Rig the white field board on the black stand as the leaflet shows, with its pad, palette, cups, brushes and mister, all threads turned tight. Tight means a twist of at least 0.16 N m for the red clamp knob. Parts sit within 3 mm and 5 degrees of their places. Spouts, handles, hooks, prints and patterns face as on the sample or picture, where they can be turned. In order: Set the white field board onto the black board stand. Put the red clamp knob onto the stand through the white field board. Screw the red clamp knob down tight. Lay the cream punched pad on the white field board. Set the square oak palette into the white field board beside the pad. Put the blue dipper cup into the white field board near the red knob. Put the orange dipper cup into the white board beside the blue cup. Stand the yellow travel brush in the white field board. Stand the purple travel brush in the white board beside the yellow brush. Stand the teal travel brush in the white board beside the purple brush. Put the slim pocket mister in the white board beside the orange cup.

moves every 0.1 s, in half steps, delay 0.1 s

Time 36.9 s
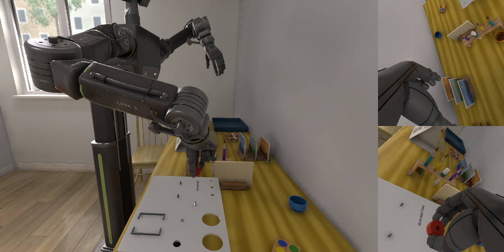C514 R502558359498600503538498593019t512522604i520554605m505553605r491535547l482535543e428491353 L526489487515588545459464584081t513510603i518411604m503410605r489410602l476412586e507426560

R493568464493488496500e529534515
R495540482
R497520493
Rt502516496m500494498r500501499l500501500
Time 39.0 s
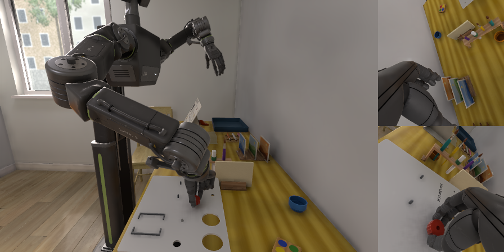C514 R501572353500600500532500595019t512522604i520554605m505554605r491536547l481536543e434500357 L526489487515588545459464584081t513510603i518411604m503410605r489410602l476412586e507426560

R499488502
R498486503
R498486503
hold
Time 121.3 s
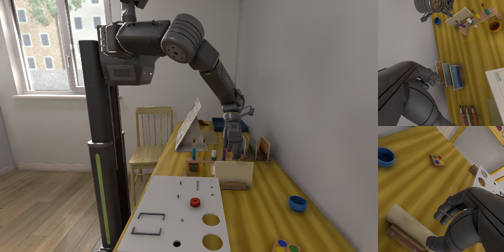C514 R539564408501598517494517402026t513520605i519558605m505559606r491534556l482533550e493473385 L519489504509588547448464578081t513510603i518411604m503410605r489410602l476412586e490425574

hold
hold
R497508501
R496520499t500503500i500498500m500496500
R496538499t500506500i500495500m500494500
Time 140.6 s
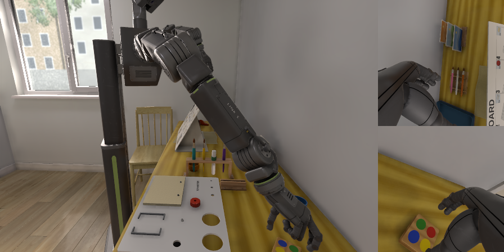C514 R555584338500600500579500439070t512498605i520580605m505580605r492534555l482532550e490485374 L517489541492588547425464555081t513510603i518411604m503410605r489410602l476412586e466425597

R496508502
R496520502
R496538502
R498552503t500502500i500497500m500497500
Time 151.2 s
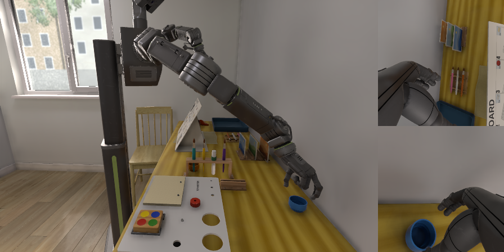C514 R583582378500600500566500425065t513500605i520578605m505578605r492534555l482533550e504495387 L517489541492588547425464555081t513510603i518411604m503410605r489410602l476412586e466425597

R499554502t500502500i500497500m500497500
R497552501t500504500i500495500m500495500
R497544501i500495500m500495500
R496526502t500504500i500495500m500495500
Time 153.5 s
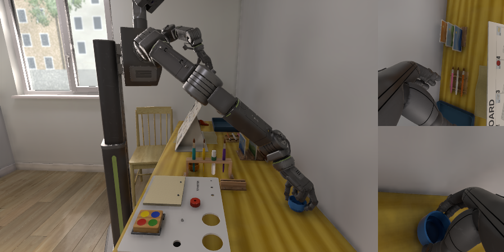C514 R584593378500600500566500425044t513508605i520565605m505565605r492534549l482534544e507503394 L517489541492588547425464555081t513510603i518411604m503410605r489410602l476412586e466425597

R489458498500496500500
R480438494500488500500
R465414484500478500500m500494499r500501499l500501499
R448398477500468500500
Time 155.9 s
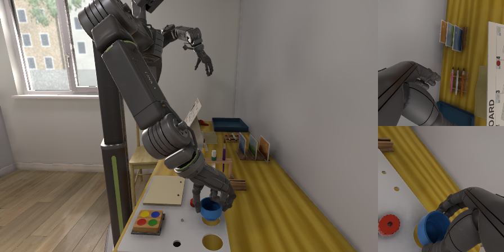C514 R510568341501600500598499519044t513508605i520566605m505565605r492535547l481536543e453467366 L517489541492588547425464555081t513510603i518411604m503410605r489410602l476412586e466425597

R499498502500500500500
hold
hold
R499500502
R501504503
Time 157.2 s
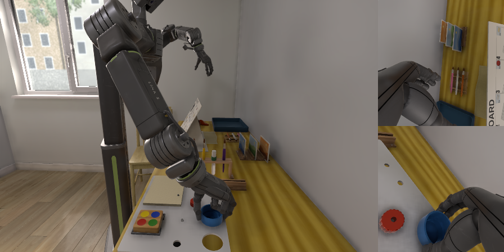C514 R511573341500600500598500520044t513508605i520565605m505565605r492535547l481536543e455471366 L517489541492588547425464555081t513510603i518411604m503410605r489410602l476412586e466425597

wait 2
Rt501510499i499495499m500495499r500501500
R497498501500498500500t500503500i500498500m500498500r500501500
Rt500499500i500501500m500501500r500499500
R496496502500500500500t500499500i500502500m500502500r500499500
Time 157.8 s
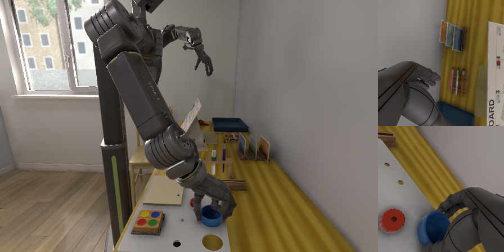C514 R511573341500600500598500520045t513507605i520565605m505565606r492536547l481536543e455472366 L517489541492588547425464555081t513510603i518411604m503410605r489410602l476412586e466425597

R496490502t500499500i500502500m500502500
R496478502t500498500i500502500m500502500
R499454502t500495500i500507500m500507500r500500501l500499501
R497436501t500494500i500509500m500510500r500499503l501498502
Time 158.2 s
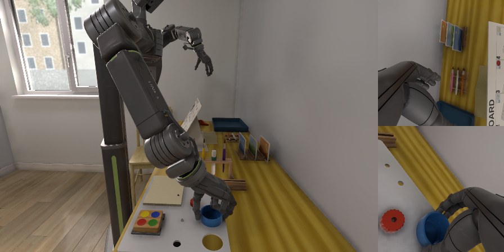C514 R511572342500600500598500520049t513506605i520568605m505568606r492535547l481536543e455471366 L517489541492588547425464555081t513510603i518411604m503410605r489410602l476412586e466425597

R499432502t500497500l501497503
R499440502r500499505l500499504
R499460502501500498500t500501500m500501500
Rr500500503l500500502
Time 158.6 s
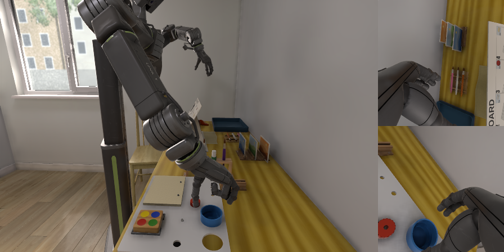C514 R511563342500600500598500520063t513501605i520577605m505577606r492534551l482533546e453463366 L517489541492588547425464555081t513510603i518411604m503410605r489410602l476412586e466425597

R497490501r500500503l501500503
hold
hold
hold
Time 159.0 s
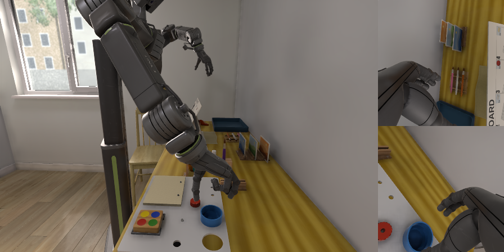C514 R511560341501600500598499520063t513502605i520577605m505577606r492534555l482533550e452461366 L517489541492588547425464555081t513510603i518411604m503410605r489410602l476412586e466425597

B499501500
B493505503
B481512509
B468520514
B459526518
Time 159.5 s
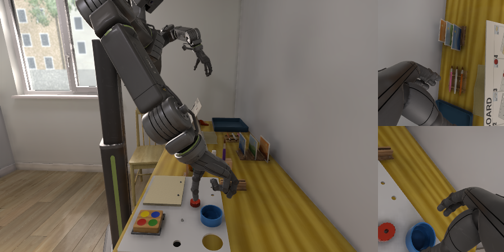C514 R510561343500600500598500521063t513502605i520577605m505577606r492534555l482533550e449461368 L514489543491588547424463554081t513510603i518411604m503410605r489410602l476412586e460425599

B454530520
B453530521
B457527519
B466521516
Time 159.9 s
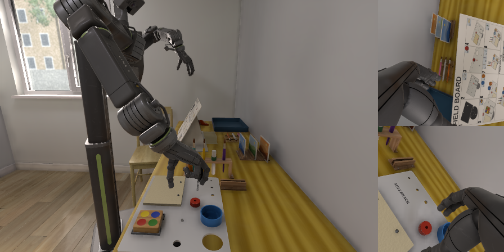C514 R494559355501600500596499527063t513502605i520577605m505577606r492534555l482533550e434460375 L486489555490588546421465550081t513510603i518411604m503410605r489410602l476412586e432425606

B478514510
B490506504
hold
hold
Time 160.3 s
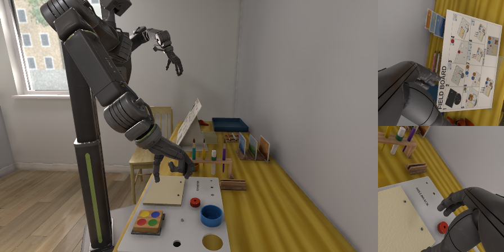C514 R486559360501600500595499530063t513502605i520577605m505577606r492534555l482533550e426461379 L472489559488588546419464547081t513510603i518411604m503410605r489410602l476412586e417425609

hold
hold
hold
R494482506499500497500t500499500i499502500m500501500
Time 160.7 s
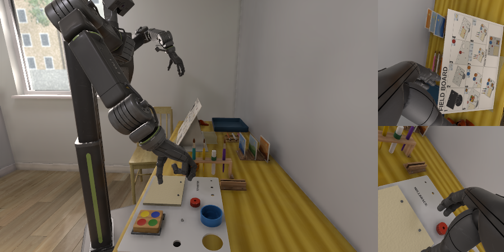C514 R488560360500600500595500530063t513502605i520577605m505577606r492534555l482533550e426461378 L474489559487588546420464547081t513510603i518411604m503410605r489410602l476412586e417425609

R499466512498498496500
R503436524496496492500t500499500i500501500
R504408537492496490500 L500500500
R505390554492494487500
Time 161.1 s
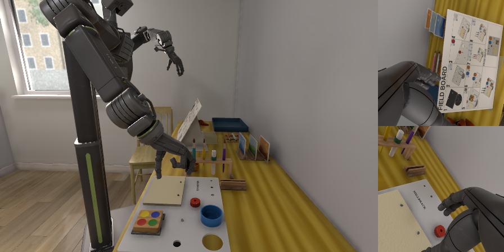C514 R488556361502600499595498531065t513501605i520578605m505578606r492534555l482533550e424457379 L473489559488588546420464547081t513510603i518411604m503410605r489410602l476412586e417425609

R504384570491494484500
R507394589490492483500
R513408605490492483500
R518428620490492483500
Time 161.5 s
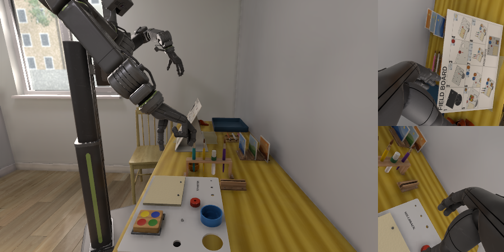C514 R489539371510599494594493534065t513501605i520578606m505578606r492534555l482533550e416444383 L473489559488588546420464547081t513510603i518411604m503410605r489410602l476412586e417425609

R518446630491492484500
R518466638491492484500
R518484642491494484500
R518504642492496487500
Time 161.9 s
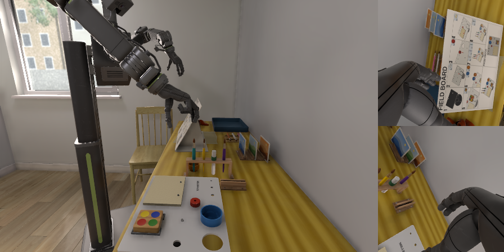C514 R493529390518598488592487538065t513501605i520578606m505578606r492534555l482533550e410438386 L473489559488588546420464547081t513510603i518411604m503410605r489410602l476412586e417425609

R519522640491500492500e544548474
R520540634492506497500e582560468
R521556630492510502500
R521572620491512506500
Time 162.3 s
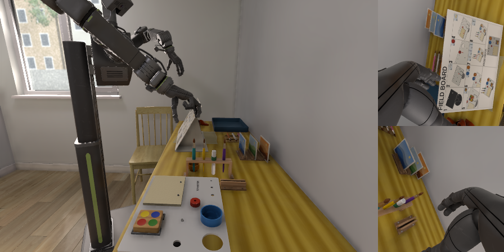C514 R496532412523596483591485539065t513501605i520578606m505578606r492534555l482533550e416444382 L473489559488588546420464547081t513510603i518411604m503410605r489410602l476412586e417425609

R517584610490514508500
R513598598490514508500
R511610587490514508500
R509620573490516508500
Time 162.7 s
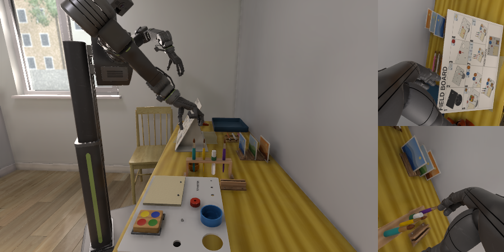C514 R500545430518596477594490533065t513501605i520578606m505578606r492534555l482533550e439460380 L474489559488588546420464547081t513510603i518411604m503410605r489410602l476412586e417425609

R507626560490516508500
R506628548490514508500
R504624537490512508500
R502602526491510506500
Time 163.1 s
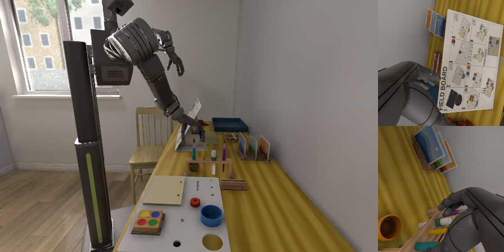C514 R501565440512595471597496525065t513501605i520578606m505578606r492534555l482533550e464476388 L474489559488588546420464547081t513510603i518411604m503410605r489410602l476412586e417425609

R499576516493508503500
R498544511
R497520505499502502500
hold
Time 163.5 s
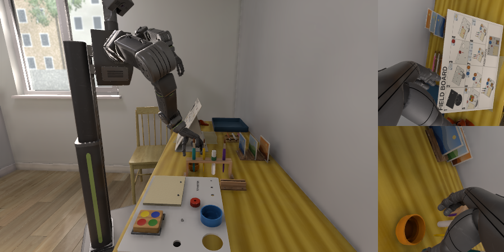C514 R502579443508594466598499520065t513501605i520578606m505578606r492534555l482533550e472487397 L474489559488588546420464547081t513510603i518411604m503410605r489410602l476412586e417425609

hold
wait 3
R500498500
hold
hold
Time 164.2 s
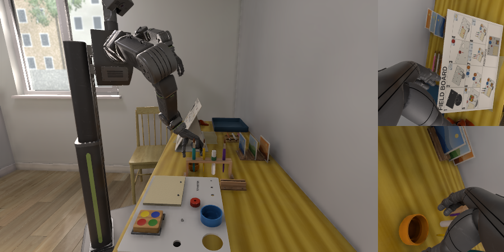C514 R502580443507594467598500520065t513501605i520578606m505578606r492534555l482533550e473487397 L473489559488588546420464547081t513510603i518411604m503410605r489410602l476412586e417425609

hold
R500512500
R501526498
R501546498
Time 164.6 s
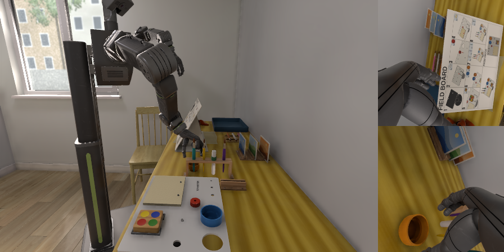C514 R502581443507594467598500520065t513501605i520578606m505578606r492534555l482533550e473487397 L473489559488588546420464547081t513510603i518411604m503410605r489410602l476412586e417425609

R501558498t500502500i500498500m500498500e519534529
R500558500t500504500i500496500m500495500
R499546502i500496500
R499528502t500504500i500496500m500495500
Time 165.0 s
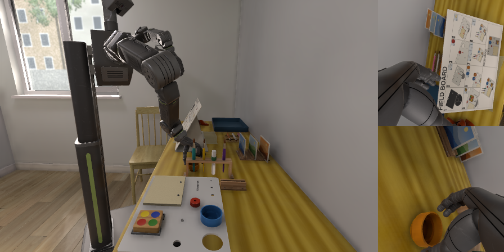C514 R503590443507594467598500520059t513503605i520575605m505575606r492534555l482533550e475492401 L473489559488588546420464547081t513510603i518411604m503410605r489410602l476412586e417425609

Rt500504500i500496500m500495500
Rt500504500i500496500m500495500
Rt500504500i500495500m500495500
Rt500504500i500495500m500494500
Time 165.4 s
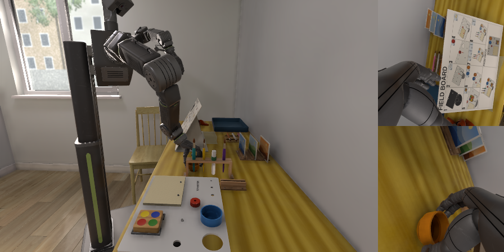C514 R503592443507594467598500520049t513508605i520570605m505569606r492534555l482533550e476494403 L473489559488588546420464547081t513510603i518411604m503410605r489410602l476412586e417425609

Rt500499500i500495500m500499500
Ri500495500
Rt500503500i500499500m500498499
Rt500509500i499499500m500495499r500500499l500500499
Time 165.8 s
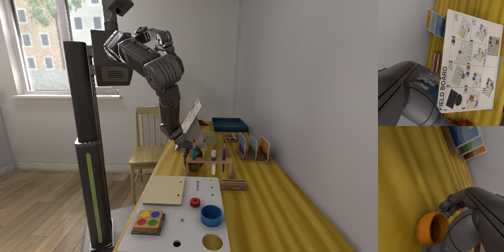C514 R503592443507594467598500520047t513507605i520566606m505567605r492534555l482533550e476494403 L473489559488588546420464547081t513510603i518411604m503410605r489410602l476412586e417425609

Rt501514499i499496499m500493498r500500497l500500498
R497498501
R497492501t500513498i500494499m500493498r500500497l500500498
R497482501m500493499l500500498
R497460501r500500498
